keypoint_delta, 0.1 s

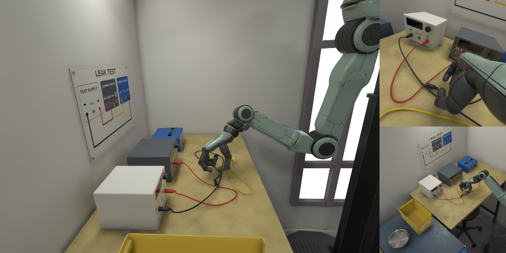R 80 425 691, -2 93 -37, -100 0 4, 10, tips 22 36 129, 23 77 131, 8 52 89, -13 48 80. Camera 457, -2 32 95, 100 5 0

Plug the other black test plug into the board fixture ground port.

R498504500497500500506500499t500500500i500500500m500500500r500500499
